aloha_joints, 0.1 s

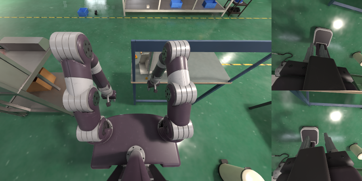R joints -5 43 9 114 3 9 -9, 430 -157 157, 7 1 -100, 20 -98 0, 50. L joints -2 32 -1 148 16 1 -15, 299 181 208, 0 -1 -100, -1 -100 1, 22. Torso joints 886. Base. Camera 9 -1 884, 48 -1 -88, -2 -100 0
[-0.028, 0.560, -0.022, 2.582, 0.276, 0.018, -0.256, 0.24, -0.082, 0.752, 0.159, 1.992, 0.050, 0.162, -0.163, 0.53, 0.886, 0.000, 0.000, 0.000]

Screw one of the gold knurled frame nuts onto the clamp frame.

[-0.028, 0.561, -0.023, 2.582, 0.273, 0.019, -0.253, 0.24, -0.090, 0.908, 0.120, 1.779, -0.017, 0.197, 0.032, 0.53, 0.886, 0.000, 0.000, 0.000]
